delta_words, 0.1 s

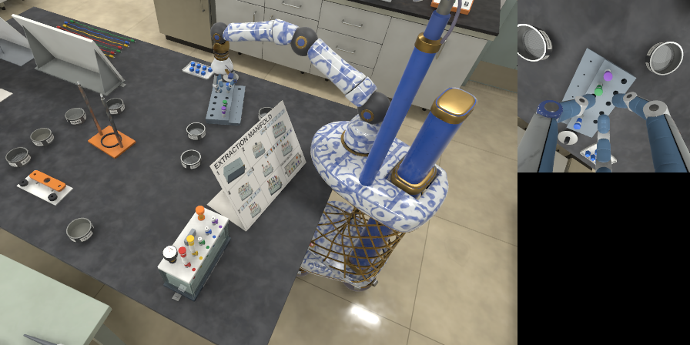R -120 941 1228, 0 100 0, -100 0 6, 27, tips 0 -22 146, 19 11 146, -19 11 147. Base. Camera 1924, 3 78 63, 100 -4 0

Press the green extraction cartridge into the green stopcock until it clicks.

R down 40 away 24 tipaway 0 open 1t500500500i500500500m500500500 B500500500
